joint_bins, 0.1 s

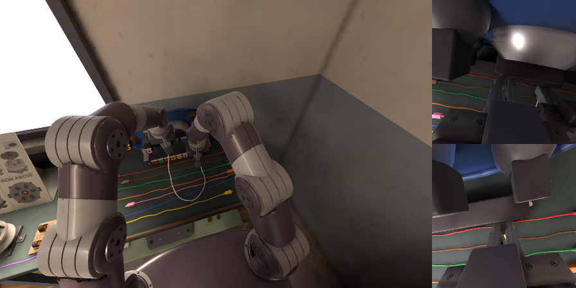R joints -15 36 8 102 -17 17 31, 525 -83 40, 33 0 -95, 0 -100 0, 12. L joints -19 32 4 91 -11 36 27, 546 44 129, 32 0 -95, 1 -100 0, 12. Torso joints 630. Base. Camera 12 -23 684, 64 -19 -75, -29 -96 0

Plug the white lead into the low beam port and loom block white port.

128 127 128 128 127 128 129 1 128 128 128 128 128 128 128 1 128 128 128 128
